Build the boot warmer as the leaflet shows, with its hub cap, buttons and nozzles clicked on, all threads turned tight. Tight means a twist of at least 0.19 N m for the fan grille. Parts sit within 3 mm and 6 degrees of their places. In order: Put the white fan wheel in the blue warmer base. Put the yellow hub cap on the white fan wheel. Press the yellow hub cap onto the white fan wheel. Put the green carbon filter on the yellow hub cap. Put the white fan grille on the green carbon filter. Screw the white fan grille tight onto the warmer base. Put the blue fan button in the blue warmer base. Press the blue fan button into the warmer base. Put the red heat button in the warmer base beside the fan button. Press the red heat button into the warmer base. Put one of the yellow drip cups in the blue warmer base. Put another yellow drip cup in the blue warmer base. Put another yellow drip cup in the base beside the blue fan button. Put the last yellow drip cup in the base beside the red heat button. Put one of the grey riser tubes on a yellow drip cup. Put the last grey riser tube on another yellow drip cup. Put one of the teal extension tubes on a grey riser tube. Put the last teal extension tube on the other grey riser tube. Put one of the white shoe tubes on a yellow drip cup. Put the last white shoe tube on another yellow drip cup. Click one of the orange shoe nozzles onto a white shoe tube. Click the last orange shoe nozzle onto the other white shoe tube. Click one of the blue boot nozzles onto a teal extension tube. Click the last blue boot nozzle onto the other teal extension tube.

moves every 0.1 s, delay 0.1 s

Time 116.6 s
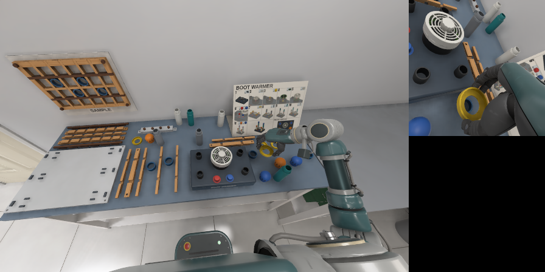C551 R568627335501600500422501562051t515514624i524580625m506580625r490542556l478541551e597615252

R442494502500502500500e482510522
R442494503e479510524
R442495503500502501500e475511525
R442496503e472511526
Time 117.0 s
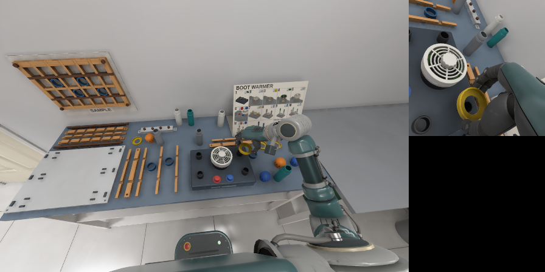C551 R541625337501600499424501565051t515514624i524580625m506580625r490542556l478541551e590619262

R442498502501502500500e469511525
R442499502501502500500e466510524
R443500502e464508522
R445502503500502501500
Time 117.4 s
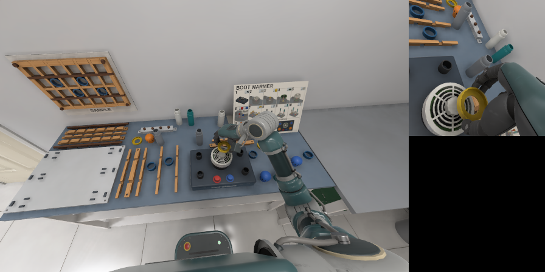C551 R518623338501600500426501567051t515514624i524580625m506580625r490542556l478541551e577623272

R450509502
R458518502500502500500
R469525501
R479529500
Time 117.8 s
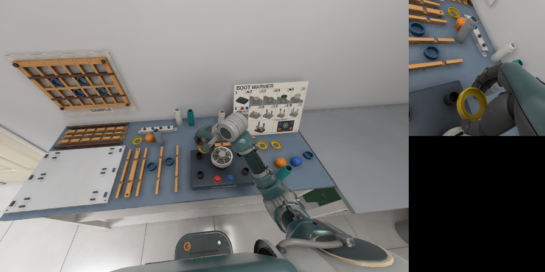C551 R500626339500600499427500569051t515514624i524580625m506580625r490542556l478541551e563626278

R488524499
R495512499
hold
hold
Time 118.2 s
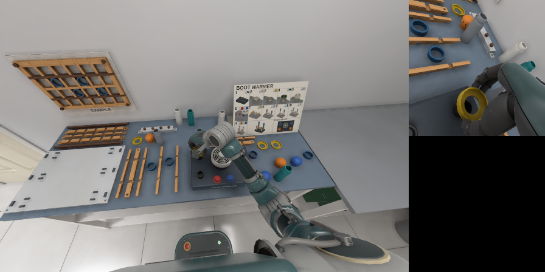C551 R492636340500600499428500569051t515514624i524580625m506580625r490542556l478541551e561628275

R499499499
hold
R499501499
R500508499
R500515498
R500515498
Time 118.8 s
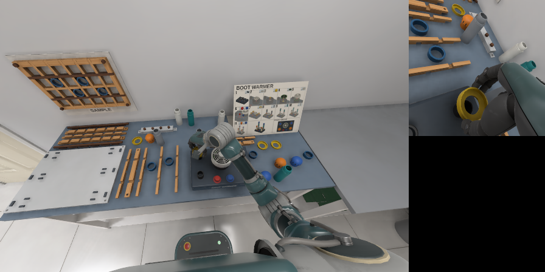C551 R492638340500600500428500569051t515514624i524580625m506580625r490542556l478541551e561629274

R500513498
R499512499501500500500
R499513499
R499513498
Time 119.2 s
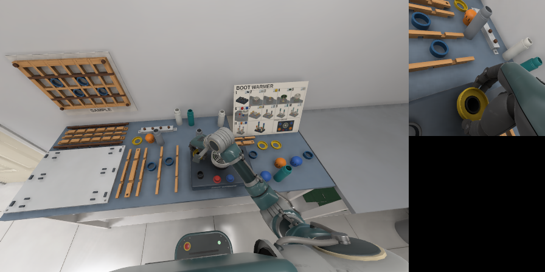C551 R492643340500600500428500569051t514514624i524580625m506581625r490542556l478541551e562630271

R499512498
R499509499
R499505499
hold
